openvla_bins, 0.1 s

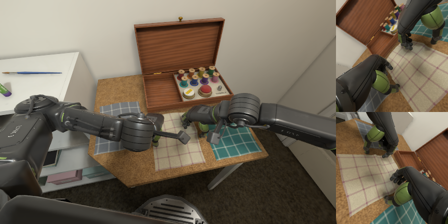R 97 68 547, 0 61 79, -76 -51 40, 51, tips 15 14 124, 21 80 125, 4 80 125, -12 80 122, -27 80 109. L -36 86 534, 0 61 79, -14 78 -61, 33, tips 15 -13 124, 15 -78 125, 6 -44 75, -10 -40 66, -21 -39 60. Base. Head 9 52. Camera 515, 0 -62 -79

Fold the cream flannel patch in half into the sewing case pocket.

128 128 129 128 128 128 119 128 128 128 128 128 128 128 128 128 128 127 128 128 128 128 128 130 129 128 128 128 77 128 127 128 128 128 128 128 128 128 128 128 128 128 128 128 128 128 128 128 128
